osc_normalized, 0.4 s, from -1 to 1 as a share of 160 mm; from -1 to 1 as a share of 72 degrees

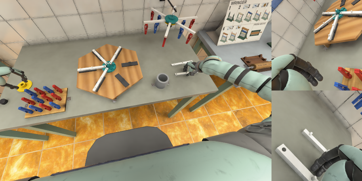R 483 -441 13, 0 -1 -100, 100 -4 0, 25, tips 12 21 104, 18 58 106, 3 58 105. L 444 422 182, -1 0 -100, -82 57 1, 26, tips 13 -20 105, 18 -58 106, 3 -59 106. Base. Camera 106 -13 586, 46 -11 -88, -19 -98 2

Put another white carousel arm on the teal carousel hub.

[0.000, 0.000, 0.000, 0.000, 0.000, 0.000, 0.76, 0.001, 0.037, 0.000, 0.000, -0.051, 0.001, 0.000, -0.043, 0.000, 0.000, 0.000, 0.000, 0.000, 0.000, 0.000, 0.35, 0.000, 0.000, 0.000, 0.000, 0.000, 0.000, 0.000, 0.000, 0.000, 0.000, 0.000, 0.000]
